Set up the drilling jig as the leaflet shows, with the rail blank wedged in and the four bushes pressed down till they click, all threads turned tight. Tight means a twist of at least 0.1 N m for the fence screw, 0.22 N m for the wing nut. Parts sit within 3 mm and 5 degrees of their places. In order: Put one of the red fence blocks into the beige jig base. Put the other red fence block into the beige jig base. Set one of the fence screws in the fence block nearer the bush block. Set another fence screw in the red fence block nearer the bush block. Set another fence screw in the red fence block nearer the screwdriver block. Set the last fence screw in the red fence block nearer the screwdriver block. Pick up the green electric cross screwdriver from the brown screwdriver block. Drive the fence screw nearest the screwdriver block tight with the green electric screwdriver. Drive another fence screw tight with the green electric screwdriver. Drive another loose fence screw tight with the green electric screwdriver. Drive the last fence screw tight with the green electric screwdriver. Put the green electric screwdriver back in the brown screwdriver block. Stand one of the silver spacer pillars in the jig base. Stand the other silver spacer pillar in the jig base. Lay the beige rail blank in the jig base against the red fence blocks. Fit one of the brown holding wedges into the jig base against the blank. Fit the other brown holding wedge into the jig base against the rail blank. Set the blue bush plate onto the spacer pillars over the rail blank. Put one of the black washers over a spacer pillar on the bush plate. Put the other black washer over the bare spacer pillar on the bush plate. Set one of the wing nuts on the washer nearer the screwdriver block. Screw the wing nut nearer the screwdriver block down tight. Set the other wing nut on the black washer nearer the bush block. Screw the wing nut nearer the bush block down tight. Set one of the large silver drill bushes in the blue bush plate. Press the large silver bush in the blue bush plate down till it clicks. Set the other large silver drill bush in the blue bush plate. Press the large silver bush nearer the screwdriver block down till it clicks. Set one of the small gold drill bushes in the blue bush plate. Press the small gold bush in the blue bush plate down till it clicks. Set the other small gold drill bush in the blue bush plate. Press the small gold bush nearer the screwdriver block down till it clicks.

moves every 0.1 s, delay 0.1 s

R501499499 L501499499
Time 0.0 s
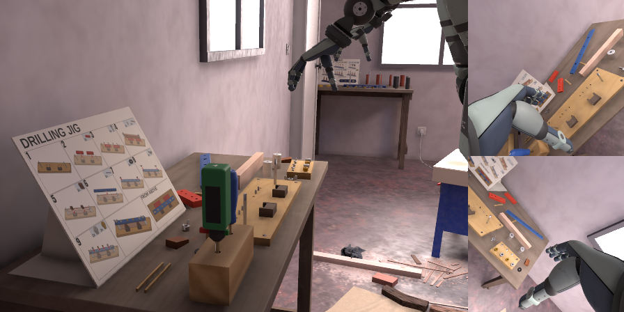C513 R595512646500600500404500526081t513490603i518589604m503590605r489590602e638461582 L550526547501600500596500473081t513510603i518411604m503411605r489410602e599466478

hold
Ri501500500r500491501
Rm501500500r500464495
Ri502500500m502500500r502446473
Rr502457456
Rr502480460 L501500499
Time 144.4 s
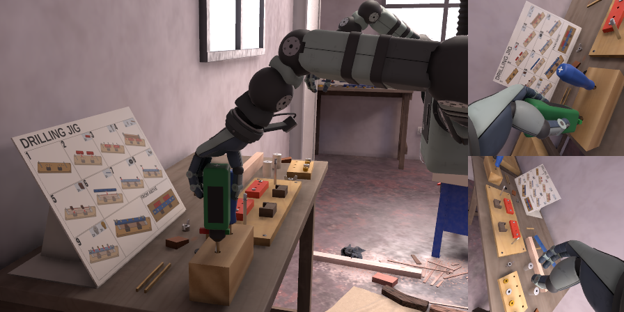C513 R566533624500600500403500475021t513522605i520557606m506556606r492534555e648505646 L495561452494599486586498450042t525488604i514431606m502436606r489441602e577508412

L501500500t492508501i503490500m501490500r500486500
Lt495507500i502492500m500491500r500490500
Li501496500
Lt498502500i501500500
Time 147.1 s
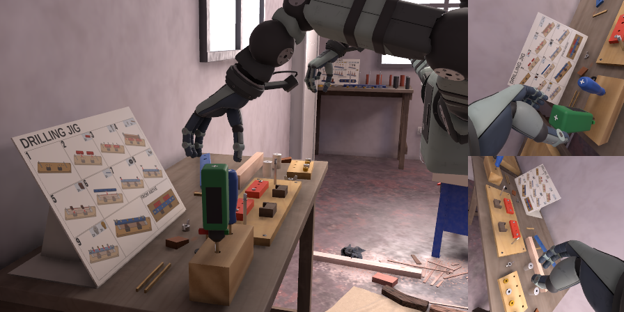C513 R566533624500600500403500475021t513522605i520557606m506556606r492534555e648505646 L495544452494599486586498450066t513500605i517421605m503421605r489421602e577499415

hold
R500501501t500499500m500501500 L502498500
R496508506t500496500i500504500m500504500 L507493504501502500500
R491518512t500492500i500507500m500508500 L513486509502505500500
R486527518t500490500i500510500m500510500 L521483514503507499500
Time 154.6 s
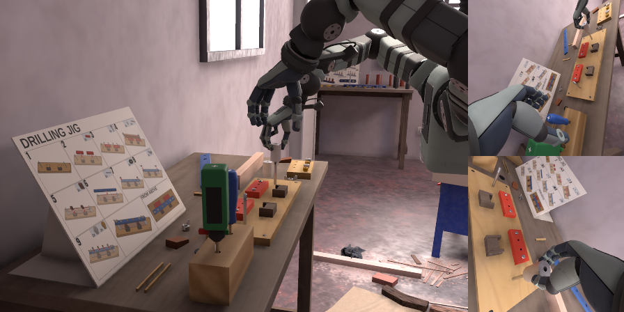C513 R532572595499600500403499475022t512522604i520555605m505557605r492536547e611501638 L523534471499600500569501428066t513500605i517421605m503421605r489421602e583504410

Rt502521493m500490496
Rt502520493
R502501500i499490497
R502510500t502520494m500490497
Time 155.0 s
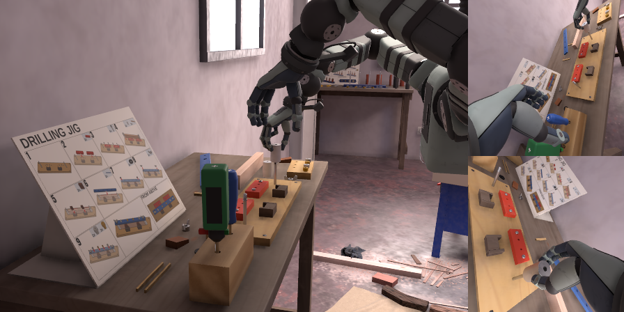C513 R532572595499600499403499475022t513522604i520556605m505557605r492536547e611502638 L523534471499600500569501428066t513500605i517421605m503421605r489421602e583505410

R501521500t502520493
R501529501
R502532500
R502528500
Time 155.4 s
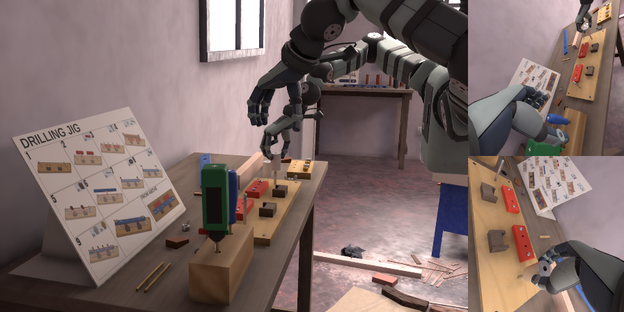C513 R532580595499600500403499475022t512522604i520556605m506557605r492536547e609505639 L523534471499600500569501428066t513500605i517421605m503421605r489421602e583505410

R502520500
R501510500
hold
hold
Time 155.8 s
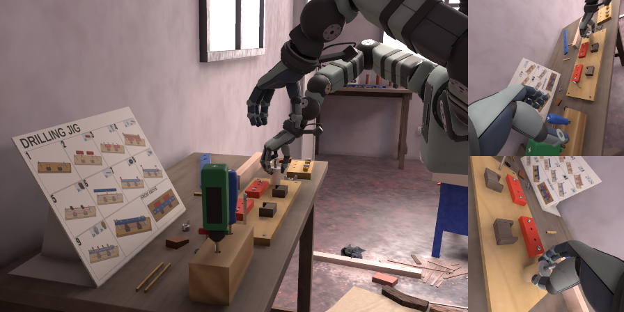C513 R532590595499600499403499475022t512522604i520556605m506557605r492536547e606509639 L523534471499600500569500428066t513500605i517421605m503421605r489421602e583505410

hold
Rt502515496i498492498m500492497
Rt501505499i499497499m500497499
Rt500499500i500501500m500501500
hold
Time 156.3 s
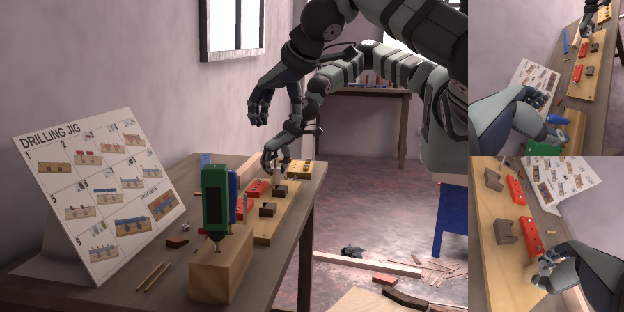C513 R532590595499600499403499475022t512521604i520556605m506557605r492536547e606509639 L523534471499600500569501428066t513500605i517421605m503421605r489421602e583505410

Ri500501500m500501500
Rt500500499i500501500m500501500
Rt500498500i500503500m500503500
Rt500493500i500507500m500506500r500499502
Rt500492501i500508500m500506500r500498505
Rt500495501r500498506
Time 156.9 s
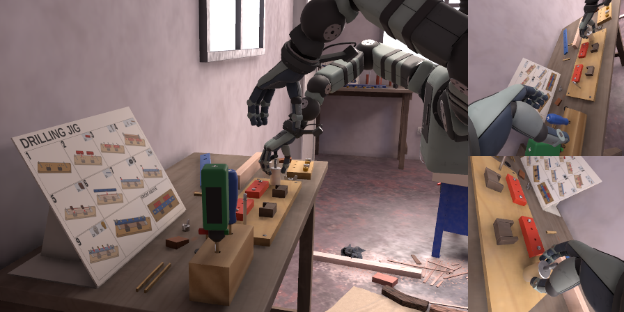C513 R532590595499600499403499475034t512516604i520562605m506563606r492535548e606509639 L523534471499600500569501428066t513500605i517421605m503421605r489421602e583505410

hold
Rr500500504
hold
Rr500500502
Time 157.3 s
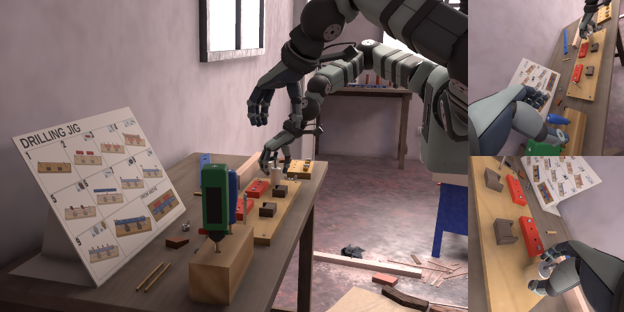C513 R532590595499600499403499475041t512512605i520566605m506566606r492534554e606509639 L523534471499600500569501428066t513500605i517421605m503421605r489421602e583505410

R501497500
R501485500
R501472500
R502467500
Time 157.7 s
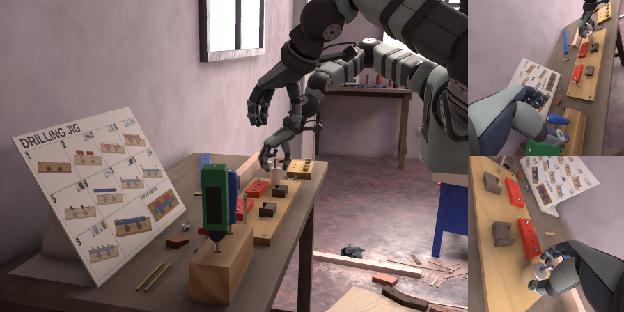C513 R532586595499600499403499475041t512512605i520566605m506566606r492534555e607508639 L523534471499600500569500428066t513500605i517421605m503421605r489421602e583505410

R502470500e506488498
R501481500e503495499
hold
hold
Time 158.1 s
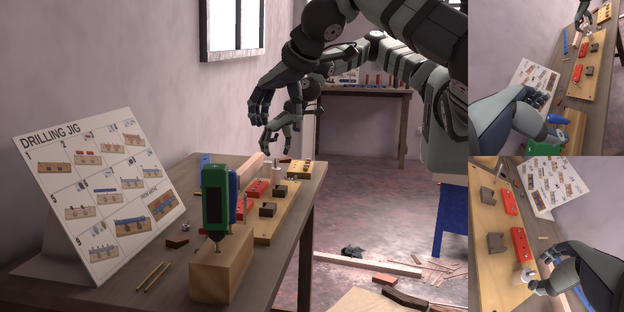C513 R532575595499600500403499475041t512512605i520566605m506566606r492534555e610503638 L523534471499600500569501428066t513500605i517421605m503421605r489421602e583505410

hold
hold
hold
R500502513500498500500t501497500i499503500m500503500
R498505526500495500500t501495500i499505500m500506500
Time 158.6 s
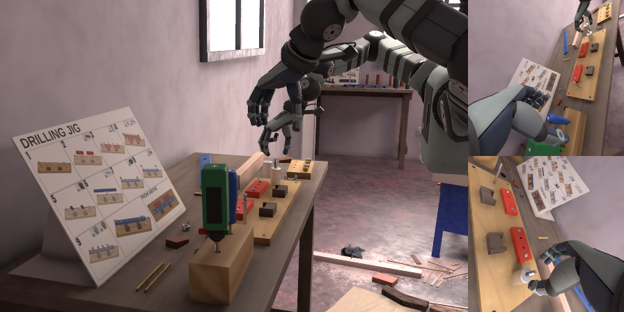C513 R532575595499600499403499475041t512512605i520566605m506566606r492534555e610503638 L523534471499600500569501428066t513500605i517421605m503421605r489421602e583505410

R497508538500493500500
R497511545500492500500i500503500
R496512549501491500500
R496513548501490500500
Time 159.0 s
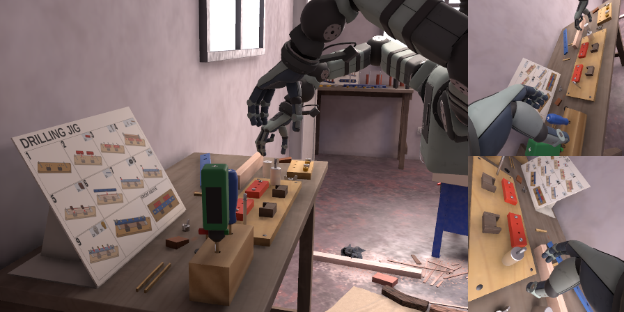C513 R530579610499600499406499466051t513508605i520571605m506572606r492534555e615507642 L523534471499600500569501428066t513500605i517421605m503421605r489421602e583505410

R497514543500491500500
R497514536500493500500
R498514525501495500500
R500512513501497500500
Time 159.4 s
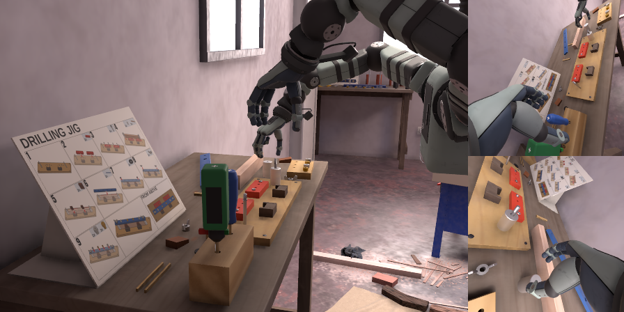C513 R529585629500600500411500454051t513508605i520572605m506572606r492534555e615511643 L523534471499600500569501428066t513500605i517421605m503421605r489421602e583505410

R500507505
R501502501500499500500
hold
hold
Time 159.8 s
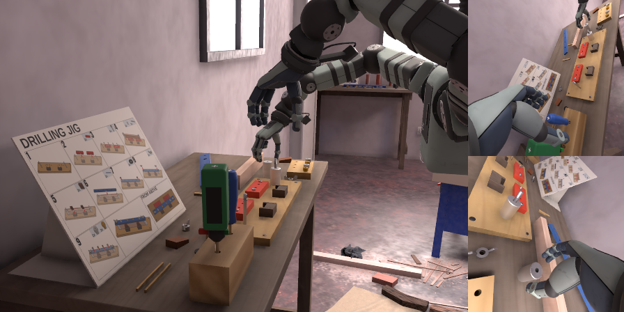C513 R528589632500600500413500451051t513508605i520572605m506572606r492534555e613513643 L523534471499600500569500428066t513500605i517421605m503421605r489421602e583505410

hold
R501505499t500503500i500497500m499496500
R501511498t500507500i500493500m499493500
R501513499t500510500i500490500m500490500
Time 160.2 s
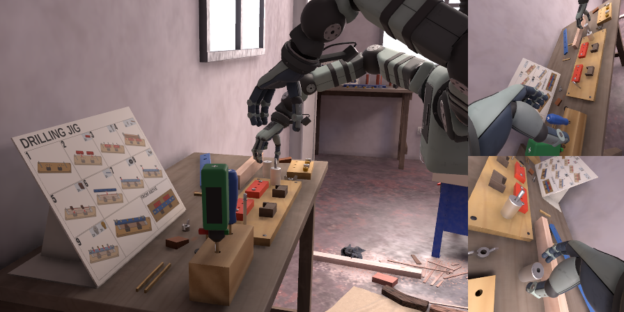C513 R528590632500600500413500451049t513509605i520570605m505570606r492534555e613513643 L523534471499600500569501428066t513500605i517421605m503421605r489421602e583505410

R501510500t500511500i500489500m500489500
R501505500t500511500i500489500m500489500
Rt500504500i500495500m500494500
R501500499t500500499i500498500m500498500
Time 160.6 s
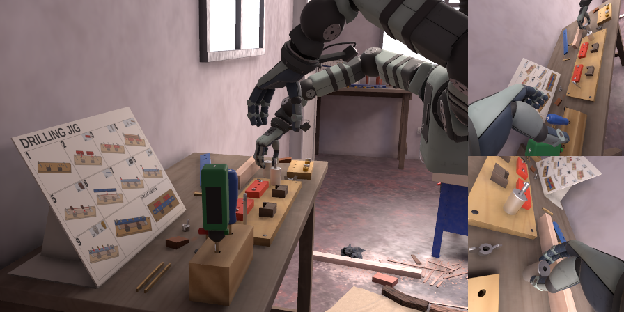C513 R528594632500600500413500451025t513520605i520558606m505558606r492534555e612515643 L523534471499600500569500428066t513500605i517421605m503421605r489421602e583505410

Rt500511497i499496499m500494498r500500499
Rt502522493i499491497m500490495r500500498
Rt503529490i499487496m499486494
R501499500t503527490r500500498
Rt502527490i498487496r500500498
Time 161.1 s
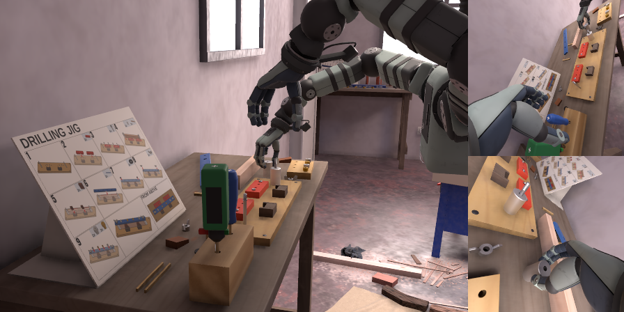C513 R528594632500600500413500451022t513522604i520556605m505556605r492534554e612515643 L523534471499600500569501428066t513500605i517421605m503421605r489421602e583505410

Rm500486494r500500498
Rt502525491r500500498
R501497499t502523492i498488496m501488495r500500498
R500487496t502522493i498489497r500500498e501498500
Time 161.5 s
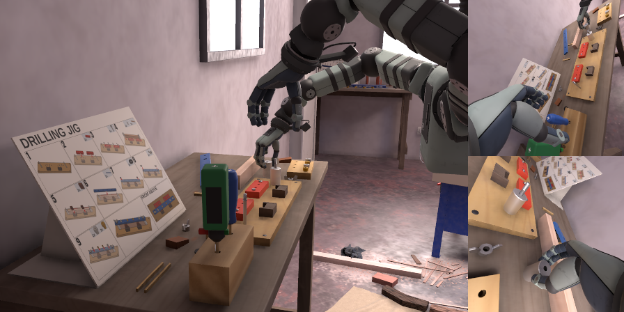C513 R528594632500600500413500451021t513522604i520556605m504556605r492534551e612515643 L523534471499600500569500428066t513500605i517421605m503421605r489421602e583505410

R500476491500499501500t501521493m500489496r500500498
R498470479500498501500t501520493i499490497m500489496r500501498
R496469466500497500500t501520494m500490496
R494472457500497500500t501519494r500501499
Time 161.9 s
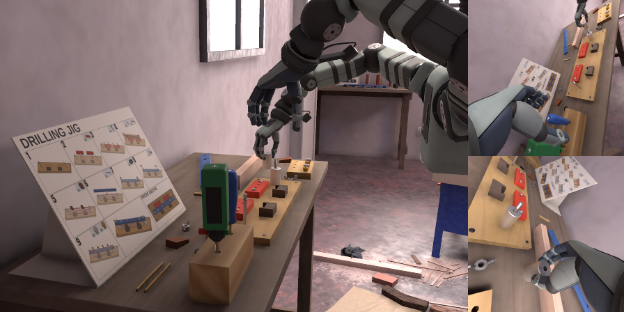C513 R527585625499600500414499449022t513522604i520556605m505557605r492534548e613512643 L523534471499600500569500428066t513500605i517421605m503421605r489421602e583505410

R493476452500497500500i498491497r500501499
R493480451500497500500t501518494
R494482451499497500500r500501499
R494484450499496500500e481491485
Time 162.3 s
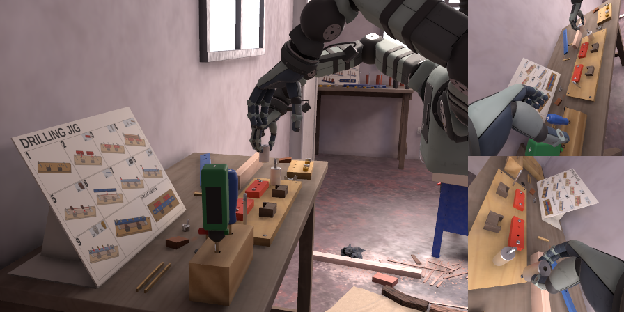C513 R524575605499600501416500445022t513521604i520556605m505557605r492535547e608505638 L523534471499600500569500428066t513500605i517421605m503421605r489421602e583505410

R494485450500496500500t502522493i499490497m500489496e478492482
R494487449500497500500t502524492i499489497m500488496e477491479
R493488449500497500500t502525491m499488495e476491477
R493489449500497500500t502524492
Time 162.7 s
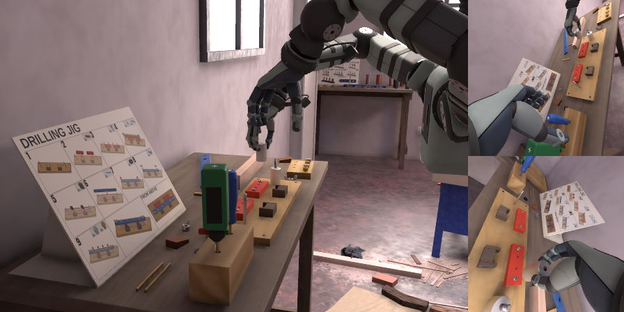C513 R520569583500600500419500441022t513522604i521556605m506557606r492536547e600501631 L523534471499600500569500428066t513500605i517421605m503421605r489421602e583505410

R493490450500497500500t502523492
R494491450499497501500t502522493
R494491449499497501500t502521493m500489496
R493492449500497500500t502520494i498490497
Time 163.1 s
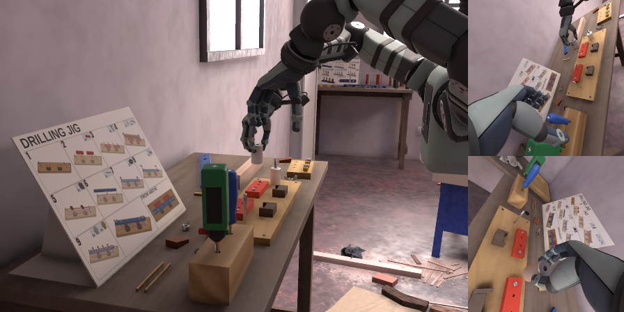C513 R516565561499600500422499437022t513522604i521556605m504556605r492536547e590497619 L523534470499600500569501428066t513500605i517421605m503421605r489421602e583505410

R493494449500497500500m501490496e478499463
R494495449500497500500t502519494e480502462
R494496449500497500500e482503460
R494498449500497501500i498491497
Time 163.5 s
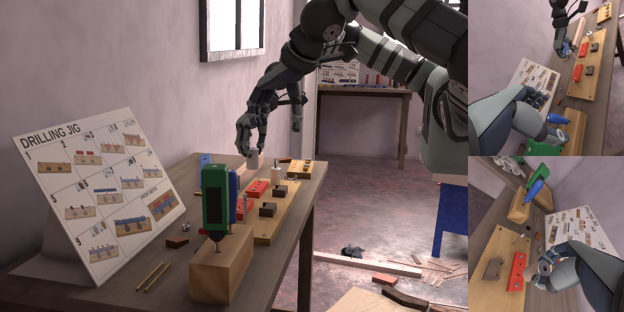C513 R513563538500600501425500434022t513521604i520556605m506556605r492536547e580495603 L523534470499600500569500428066t513500605i517421605m503421605r489421602e583505410

R494500451500497501500
R494503456499497501500
R496507464
R498510478500499500500t502521493i499489497m499489496
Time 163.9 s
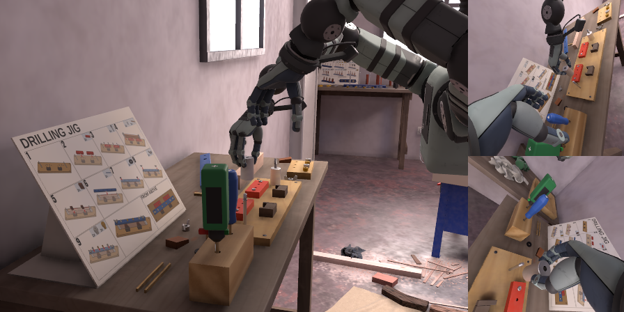C513 R509564517499600500428500431022t513521604i520556605m506556605r492536547e574497586 L523534470499600500569501428066t513500605i517421605m503421605r489421602e583504410

R499511490500499500500t502522493
R501507498
hold
R502499501t501521493
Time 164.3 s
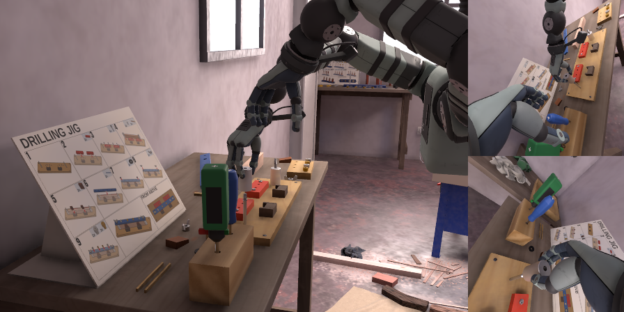C513 R508568513500600500429500430022t513522604i520556605m505556605r492536547e572500579 L523534471499600500569501428066t513500605i517421605m503421605r489421602e583504410

hold
Rt501520494i498490497m500490496
R501499501
hold
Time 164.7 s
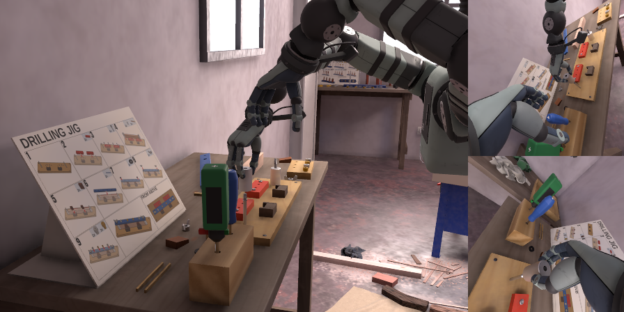C513 R508568512499600500429500430022t513522604i520556605m505556605r492536547e572500579 L523534470499600500569501428066t513500605i517421605m503421605r489421602e583504410

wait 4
R502499502
hold
hold
hold
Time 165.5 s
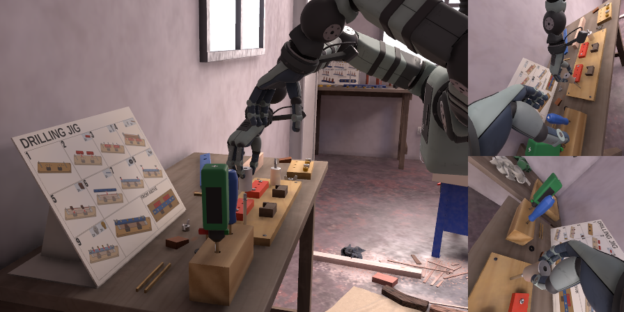C513 R508568513499600500429500430022t513521604i520556605m505556605r492536547e572500580 L523534470499600500569501428066t513500605i517421605m503421605r489421602e583504410

hold
R501502501
R501504501
R501504501
R501503500
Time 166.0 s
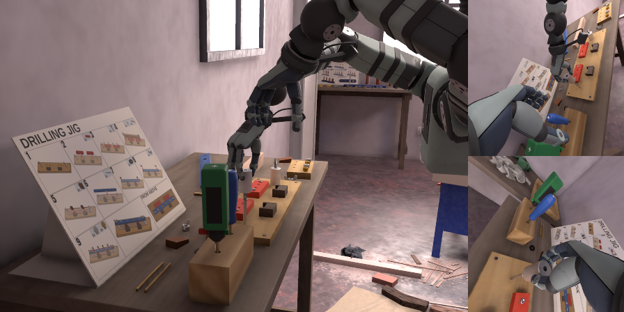C513 R508569513499600500429500430022t513521604i520556605m505556605r492536547e572501580 L523534470499600500569501428066t513500605i517421605m503421605r489421602e583504410

R502504500
R502504501
R502504501
R501502501
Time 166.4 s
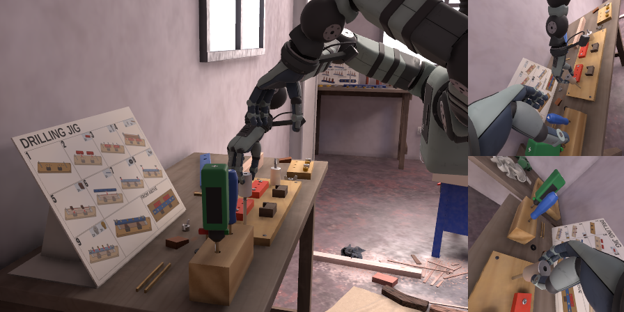C513 R508572513499600500429500430022t513521604i520556605m505556605r492536547e571502580 L523534470499600500569501428066t513500605i517421605m503421605r489421602e583504410

hold
hold
R502499501
hold
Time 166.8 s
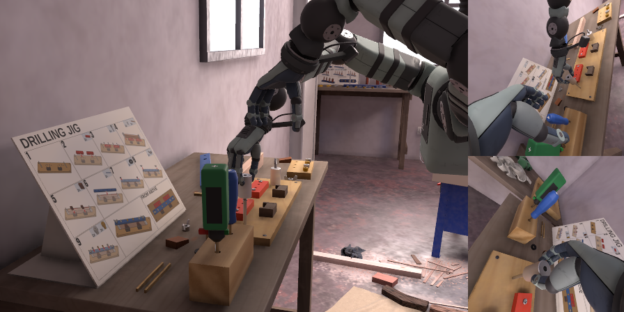C513 R508572513499600500429500430022t513521604i520556605m505556605r492536547e571502580 L523534470499600500569501428066t513500605i517421605m503421605r489421602e583504410

R502505501
R502516501
R502526501
R501532501
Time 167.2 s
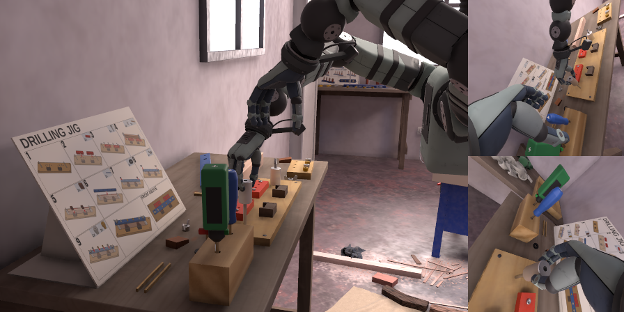C513 R508577513499600500429500430022t513522604i520556605m505556605r492536547e571504580 L523534470499600500569501428066t513500605i517421605m503421605r489421602e583504410

R502531501501500500500e493523497
R502525501e495519497
R502515501
R502506501
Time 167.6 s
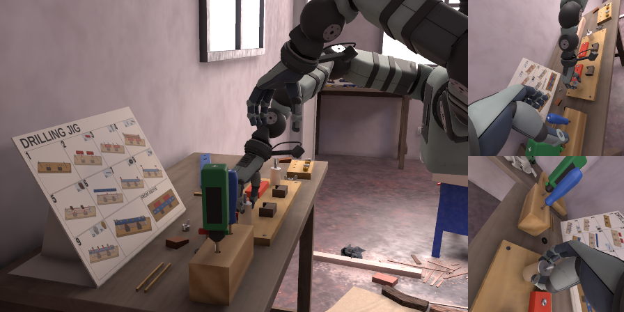C513 R508589513500600501429500430022t513522604i520556605m505557605r492536547e568512579 L523534470499600500569501428066t513500605i517421605m503421605r489421602e583504410

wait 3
Rt501510498i499495499m500495499
Rt500501500i500500501m500499500
Rt500499500i500501500m500501500
hold
Rt500499499i500500499m500501499
Rt500499500i500501500
Rt500495500i500505500m500504500
Rt500492500i500510500m500509500r500499504
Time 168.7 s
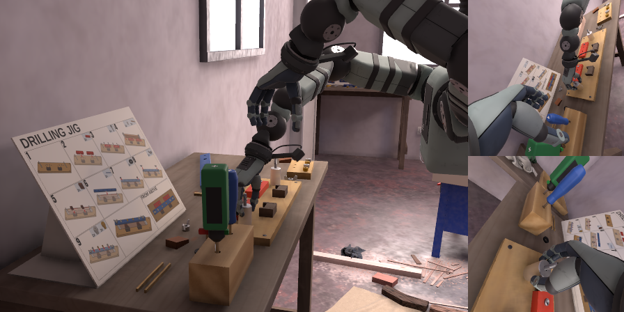C513 R508590513500600501429500430026t513520604i520558605m505559605r492536547e568513579 L523534470499600500569501428066t513500605i517421605m503421605r489421602e583504410

Rt500494500i500508500
Ri500503500m500504500r500499504
Rr500499505
hold
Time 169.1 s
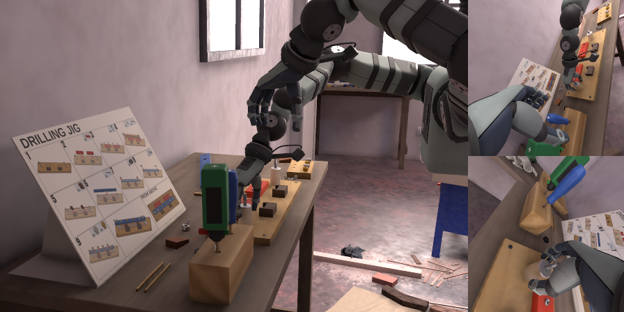C513 R508590513500600501429500430041t513513604i520567605m505567605r492535551e568513579 L523534471499600500569501428066t513500605i517421605m503421605r489421602e583504410

Rr500499503
hold
R501491501r500500501
R501477501
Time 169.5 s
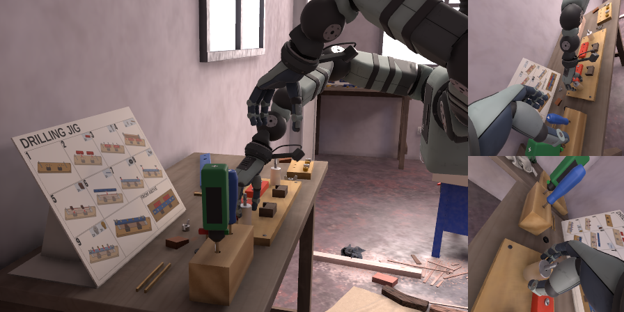C513 R508590513500600501429500430041t513512604i520566605m505567605r492534555e568513579 L523534470499600500569501428066t513500605i517421605m503421605r489421602e583504410

R501468501
R502467500
R502475501
R501488501
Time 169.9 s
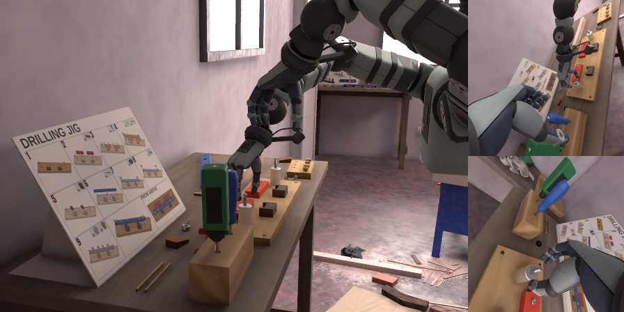C513 R508579513499600501429500430041t513512604i520566605m505567605r492534555e570506579 L523534470499600500569501428066t513500605i517421605m503421605r489421602e583504410

R501497501
hold
hold
R502497512500503501500t500497500i500504500m500503500
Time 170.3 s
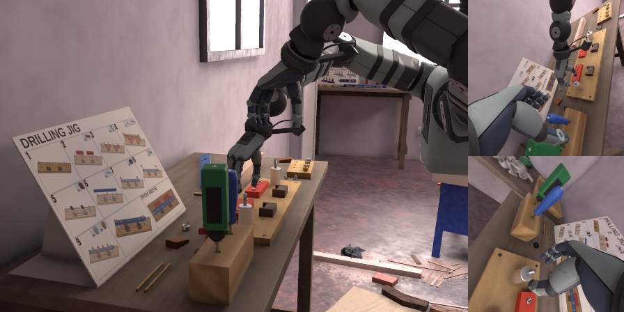C513 R508576513500600501429500430041t513512604i520566605m505567605r492534555e571504579 L523534471499600500569501428066t513500605i517421605m503421605r489421602e583504410

R502495525500506501500
R503497539499509500500t500497500i500503500e504497530
R503500547499511500500e506499536
R503502552499513500500e509498536
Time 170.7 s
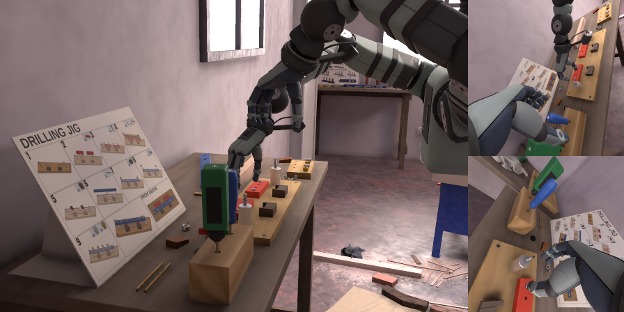C513 R509575522499600501423500436047t513510604i520570605m505569605r492534555e572502588 L523534470499600500569501428066t513500605i517421605m503421605r489421602e583504410

R503503553500513500500e511499535
R503503553500513500500
R503503553500513500500
R503504554500513501500
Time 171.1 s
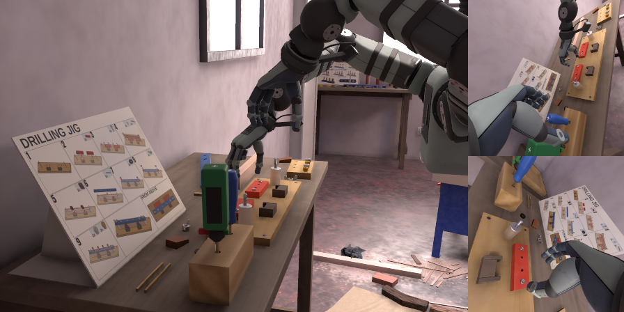C513 R510576545499600500412499452048t513509604i520570605m505570605r492534555e577502604 L523534471499600500569501428066t513500605i517421605m503421605r489421602e583505410

R503505554500513501500
R503505554500513500500e515506528
R502505554500513500500
R503506553500514500500
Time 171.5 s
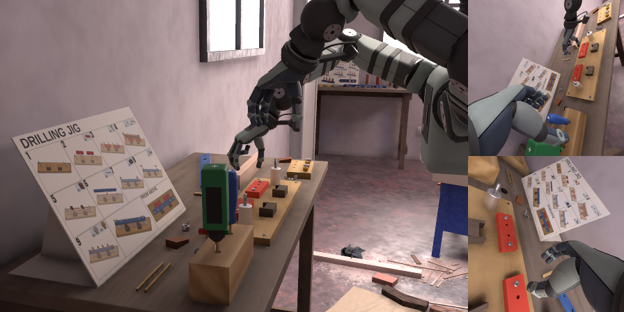C513 R511578568498600500405498470048t513509604i520570605m505570605r492534555e585502617 L523534471499600500569501428066t513500605i517421605m503421605r489421602e583505410

R503506553500514501500
R503506553500513501500
R502506553500513500500
R502506554500513500500e514510517
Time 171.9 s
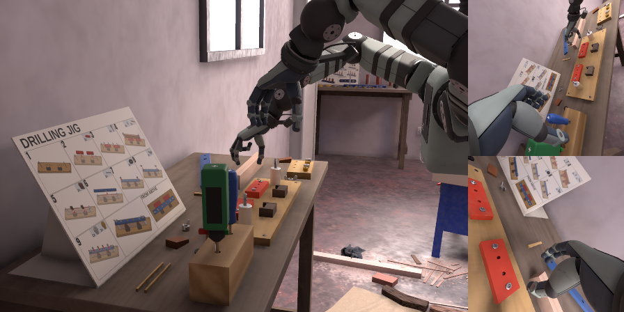C513 R512581591497600500401497490048t513509604i520570605m505570605r492534555e592504627 L523534470499600500569501428066t513500605i517421605m503421605r489421602e583505410

R502507554500513501500
R503508553500513501500
R503508551500513501500
R502509547500512500500
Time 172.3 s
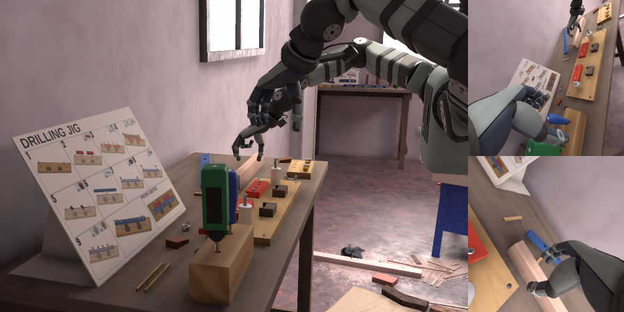C513 R513584615497600500401497510048t513509604i520570605m505570605r492534555e599508634 L523534471499600500569501428066t513500605i517421605m503421605r489421602e583505410

R502510541501510500500
R502509528501507501500
R502508517500505501500
R501505507
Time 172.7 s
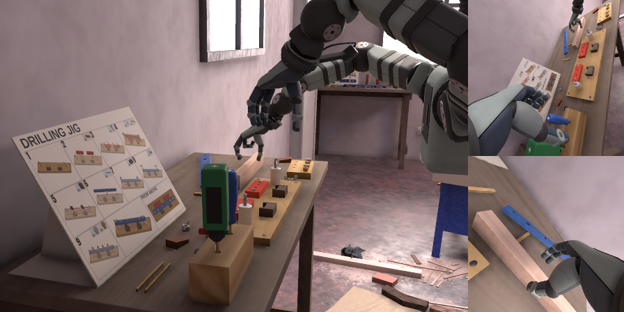C513 R513589632496600501403496525048t513509604i520570605m505570605r492534555e602511637 L523534471499600500569501428066t513500605i517421605m503421605r489421602e583505410

hold
hold
hold
hold
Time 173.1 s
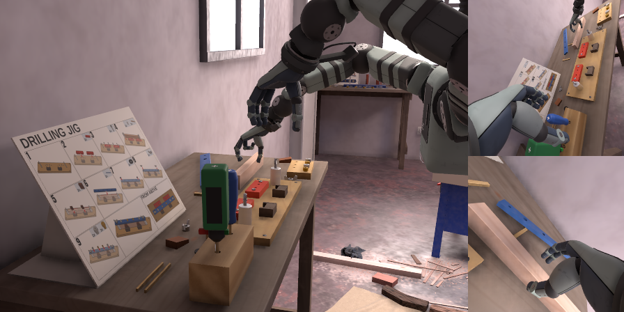C513 R513590634496600501404496527048t513509604i520570605m505570605r492534555e602512637 L523534471499600500569501428066t513500605i517421605m503421605r489421602e583505410

R501499500
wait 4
R501499499
hold
hold
hold
R501505500t500504500i500496500m500497500
